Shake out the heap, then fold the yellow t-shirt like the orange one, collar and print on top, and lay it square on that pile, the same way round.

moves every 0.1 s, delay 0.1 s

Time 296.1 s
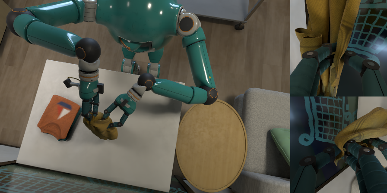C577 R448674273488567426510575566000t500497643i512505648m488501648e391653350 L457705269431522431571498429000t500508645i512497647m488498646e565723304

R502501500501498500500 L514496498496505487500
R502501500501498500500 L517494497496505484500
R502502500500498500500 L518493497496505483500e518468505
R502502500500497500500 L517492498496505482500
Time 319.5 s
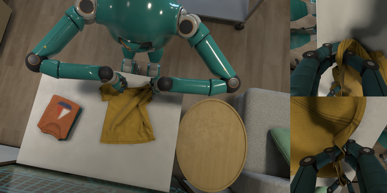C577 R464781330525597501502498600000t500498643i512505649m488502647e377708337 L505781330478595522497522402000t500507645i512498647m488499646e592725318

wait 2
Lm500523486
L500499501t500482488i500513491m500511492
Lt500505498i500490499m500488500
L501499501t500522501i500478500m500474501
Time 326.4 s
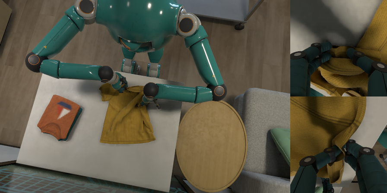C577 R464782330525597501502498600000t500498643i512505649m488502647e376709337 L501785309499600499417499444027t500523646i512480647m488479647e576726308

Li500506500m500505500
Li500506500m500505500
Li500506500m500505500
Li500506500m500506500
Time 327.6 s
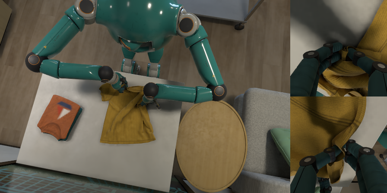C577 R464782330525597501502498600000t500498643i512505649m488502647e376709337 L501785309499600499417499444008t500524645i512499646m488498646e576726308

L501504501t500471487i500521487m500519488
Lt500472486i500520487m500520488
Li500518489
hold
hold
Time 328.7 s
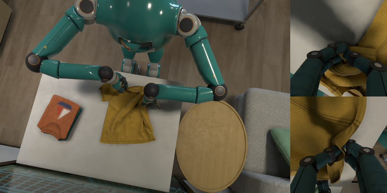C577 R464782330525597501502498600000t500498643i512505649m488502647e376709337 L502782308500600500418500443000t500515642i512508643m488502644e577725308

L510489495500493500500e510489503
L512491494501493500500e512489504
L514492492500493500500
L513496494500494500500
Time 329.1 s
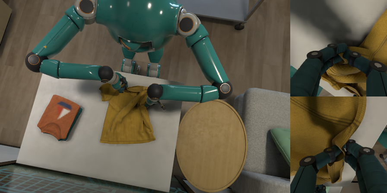C577 R464782330525597501502498600000t500498643i512505649m488502647e376708337 L507778306500600500423500436000t500515642i512507643m488502644e581721309

L510498496500496500500
L505499497
hold
hold
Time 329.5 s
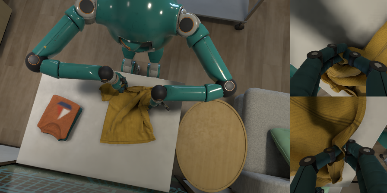C577 R464782330525597501502498600000t500498643i512505649m488502647e376709337 L510777304500600500426500433000t500515642i512508643m488502644e585719311

hold
L503500500500499500500
L507500501500497500500
L513500501500495500500
L517500501500494500500
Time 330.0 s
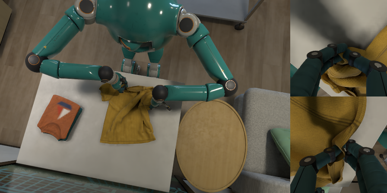C577 R464782330525597501502498600000t500498643i512505649m488502647e376709337 L512776304500600500428500431000t500515642i512507643m488502644e586719312

L520500503500492500500
L522501504500491500500
L523501505501491499500
L522500505502492499500
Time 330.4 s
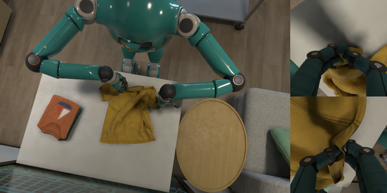C577 R464782330525597501502498600000t500498643i512505649m488502647e376709337 L521777305500600500437500423000t500515642i512507643m488502644e594717317

L521501506503493499500
L521503508505493499500m500520488
L520505510506493499500
L519506510505494498500
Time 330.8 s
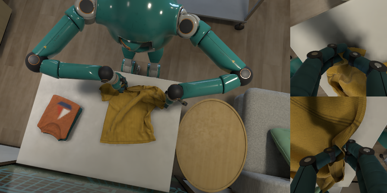C577 R464782330525597501502498600000t500498643i512505649m488502647e376709337 L530777309501600505445505416000t500515642i512507643m488502644e601714323

L518507510505494498500
L515507510505495499500
L511505508503496499500
L507503505502498499500
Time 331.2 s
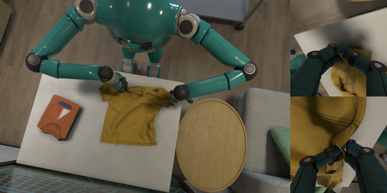C577 R464782330525597501502498600000t500498643i512505649m488502647e376709337 L537780313502599513452512413000t500515642i512507643m488502644e606712328

hold
hold
L500500500
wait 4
Rt500522486i500475485m500478486 L499501500
R500501501t500505496i500492493m500496494 L498502500
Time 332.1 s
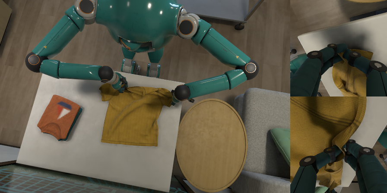C577 R464782330525597501502498600000t500498643i512505649m488502647e376709337 L538781314503599514453514413000t500515642i512508643m488502644e607712329

Rt500484502i500513498m500516499 L497502500
R500501502t500476503i500520498m500521499 L497502500
R500500502t500472504i500521499m500524500
R500500502t500484502i500513500m500515500 L499501500
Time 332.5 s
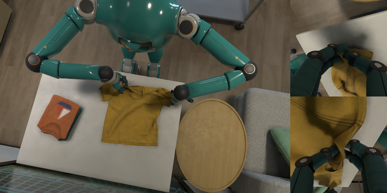C577 R464782331525597501502498600010t500487644i512514646m488513646e376709337 L537782314503599514453514413000t500515642i512508643m488502644e606713329

R500500503501501500500t500495500i500505500m500506500
R500500504503502499500t500501500
R501500506505502499500i500499500m500499500
R502500508506501499500
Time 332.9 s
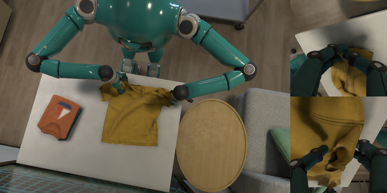C577 R464782332526597503504496600037t500472645i512526646m488527646e376709337 L537782314503599514453514413000t500515642i512508643m488502644e606713328

R502500510506501499500
R502500511506502499500
R502500511506502500500
R502500511506502500500
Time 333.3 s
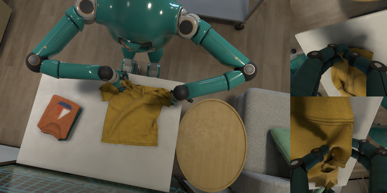C577 R465782336527596510506488599035t500473645i512525646m488526646e376710338 L537782314503599514453514413000t500515642i512508643m488502644e606713328

R502500509506502499500
R501500507506502499500
R500499504505501499500 L499500500
R500497502503501499500
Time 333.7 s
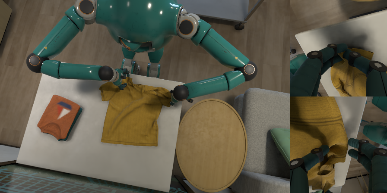C577 R466782340528594518509479597035t500473645i512525646m488526646e376711337 L537782314503599514453514413000t500515642i512508643m488502644e606713328

R501493500502501500500
R503488500501500500500
R504485499
R504484499e503487497
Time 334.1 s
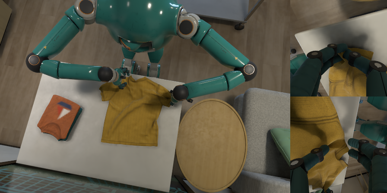C577 R466779341529593521509476597035t500473645i512525646m488526646e376710337 L537782314503599514453514413000t500515642i512508643m488502644e605713328

R504485498501500500500
R505487496503499501500
R506489493506498501500
R508491490508498501500
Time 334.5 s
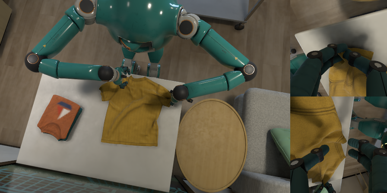C577 R468772340528593523509474596035t500473645i512525646m488526646e378706336 L537782314503599514453514413000t500515642i512508643m488502644e606713328

R509492487508498501500
R511492483508497501500
R513491480508497501500
R514492478508498501500
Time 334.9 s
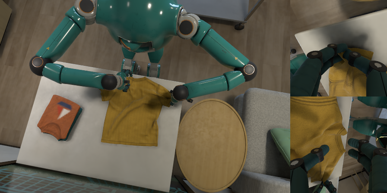C577 R472769335526590535506463593035t500473645i512525646m488526646e384706331 L537782314503599514453514413000t500515642i512508643m488502644e605713328

R515493476508498501500
R516494473508497501500
R518495471508497501500
R517496472507498501500
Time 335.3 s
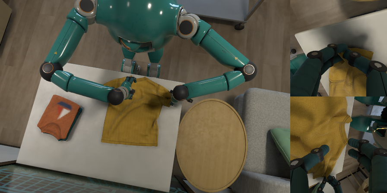C577 R478765325523586546503452587035t500473645i512525646m488526646e396708325 L537782314503599514453514413000t500515642i512508643m488502644e605713328

R511498482504499500500
R504499493501500500500
hold
hold
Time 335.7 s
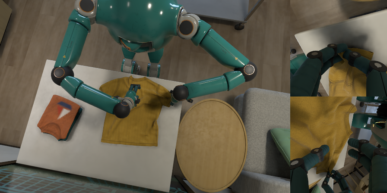C577 R483764317521582553502445584035t500473645i512525646m488526646e405710322 L537782314503599514453514413000t500515642i512508643m488502644e605713328

R500501498499498500500t500504500i500496500m500497500
R499501495498496499500t500505500m500496500
R499501492497493499500i500496500
R500501489496491499500t500501500i500499500m500500501
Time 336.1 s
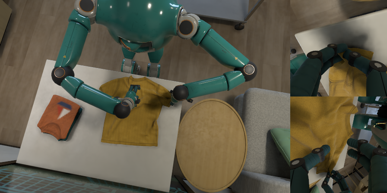C577 R483764316520583552499447585030t500476645i512523646m488524646e406709322 L537782314503599514453514413000t500515642i512508643m488502644e606713328

R500502485495488498500t500505498i500496499m500497499
R499503482494486498500t500501500i500499500m500498500
R499503481493484498500t500503499i500498499m500497499
R499502481493484497500t500507498i500495499m500495499
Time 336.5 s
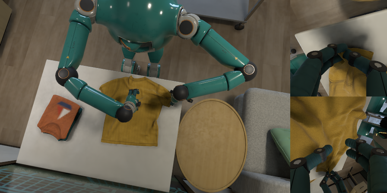C577 R482765309514586550483453586023t500480644i512520646m488521646e411709321 L537782314503599514454514413000t500515642i512508643m488502644e606713328

R500502481493484497500t500499501i500501501m500500501
R500502481493484498500
R499503481493484498500t500495502
R499503480493484497500
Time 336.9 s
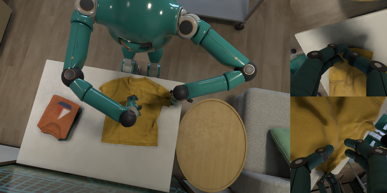C577 R482766301506590544461462584022t500481645i512519646m488520646e418708319 L537782314503599514453514413000t500515642i512508643m488502644e605713328

R499502480493484497500
R499502481492483498500
R499503481492483498500
R499503481493484497500
